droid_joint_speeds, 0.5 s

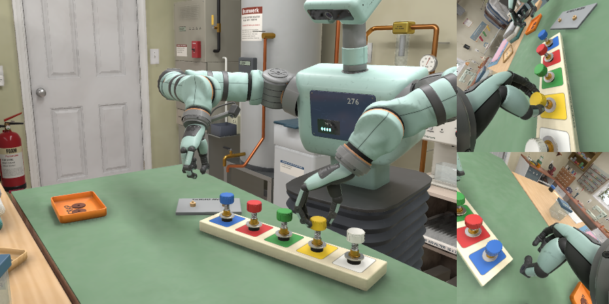R joints 86 64 -66 113 88 -72 80, 535 -105 980, -5 17 -98, 96 29 0, 15, tips 14 20 91, 14 59 92, 5 37 62. L joints 116 76 -115 115 110 -31 10, 498 171 945, 0 1 -100, -61 80 1, 21, tips 12 -23 104, 20 -57 105, 6 -56 105. Torso joints 204. Base. Camera 1191 576 1263, -72 -65 -23, -67 74 0

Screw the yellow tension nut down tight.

[0.00, 0.00, 0.00, 0.01, 0.00, 0.00, 0.00, 0.81, 0.000, 0.000, 0.000, 0.000, 0.000, 0.000, 0.000, 0.000, 0.000, -0.73, -0.38, 1.00, -0.87, 1.55, -1.76, -2.05, 0.92, 0.002, 0.001, 0.001, -0.001, 0.003, 0.000, -0.002, 0.001, -0.002, 0.000, 0.000, 0.000, 0.000]
